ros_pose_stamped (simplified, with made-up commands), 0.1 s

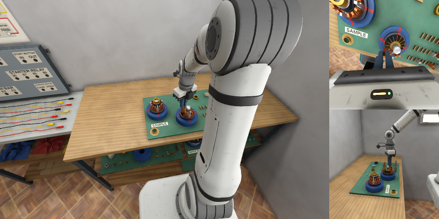R 481 -46 153, -1 0 -100, 40 -92 -1, 6. Base. Camera 1 137 680, 66 -11 -74, -17 -99 0
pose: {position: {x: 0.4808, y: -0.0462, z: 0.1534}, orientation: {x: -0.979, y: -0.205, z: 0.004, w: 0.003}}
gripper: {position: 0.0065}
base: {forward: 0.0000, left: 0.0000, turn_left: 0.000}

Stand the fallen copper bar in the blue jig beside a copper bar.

pose: {position: {x: 0.4818, y: -0.0464, z: 0.1502}, orientation: {x: -0.979, y: -0.204, z: 0.004, w: 0.003}}
gripper: {position: 0.0003}
base: {forward: 0.0002, left: 0.0000, turn_left: 0.000}
